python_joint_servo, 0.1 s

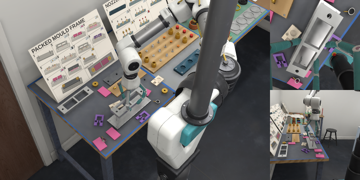R joints 94 48 -124 111 -100 61 66, 399 -184 882, 0 -1 -100, -100 1 0, 59, tips 0 -44 199, 26 19 198, -26 19 198. Torso joints 465. Base. Camera -283 517 2182, 43 -46 -78, -72 -69 1
arm.servo_j([1.647, 0.832, -2.169, 1.944, -1.748, 1.058, 1.159])
arm.gripper.move(0.059)
arm.move_thumb(0.000, -0.044, 0.199)
arm.move_index(0.026, 0.019, 0.198)
arm.move_middle(-0.026, 0.019, 0.198)
torso.move(0.465)
base.move(0.000, 0.000, 0.000)

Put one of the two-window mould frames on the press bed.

arm.servo_j([1.623, 0.823, -2.173, 1.922, -1.760, 1.041, 1.155])
arm.gripper.move(0.044)
arm.move_thumb(0.000, -0.026, 0.197)
arm.move_index(0.025, 0.007, 0.197)
arm.move_middle(-0.025, 0.005, 0.197)
